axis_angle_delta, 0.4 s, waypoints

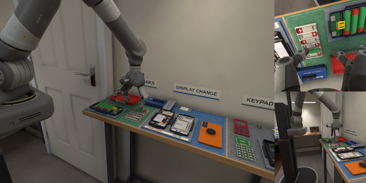R 507 -227 57, 1 3 -100, 10 100 3, 73, tips 0 -49 176, 30 122 159, 0 47 177, -30 117 164. Base. Camera -101 -705 406, 75 56 -35, 61 -79 2

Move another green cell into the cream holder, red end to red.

position: -4.6 8.5 1.0; rotation: 0.00 0.01 -1.00 36.1; gripper: 7.3; thumb: 0.0 -0.1 0.0; index: 0.0 0.3 -0.3; middle: 0.0 0.0 0.0; ring: 0.0 0.8 -0.7
base: 0.0 0.0 0.0
